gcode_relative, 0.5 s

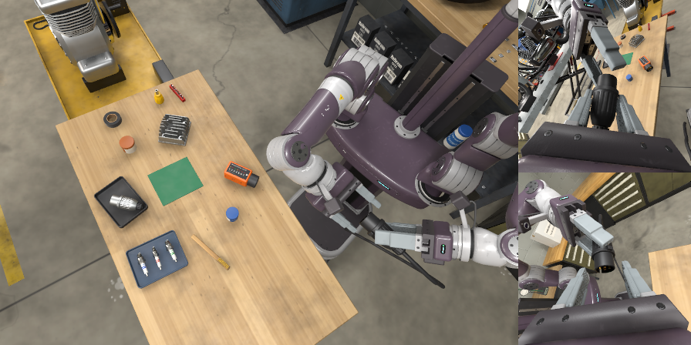R 439 53 420, -30 79 -53, 87 -1 -50, 61. L 438 110 416, 44 -77 -46, -72 0 -70, 44. Base. Camera 773 -1 1060, -35 -23 -91, -70 71 9

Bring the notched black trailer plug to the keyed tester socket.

T1 G91 G1 X-3.1 Y18.3 Z-1.7 A-0.3 B-0.3 C-1.0 S0.5
T2 G91 G1 X0.1 Y0.3 Z-0.1 A0.0 B0.0 C0.0 S33.8
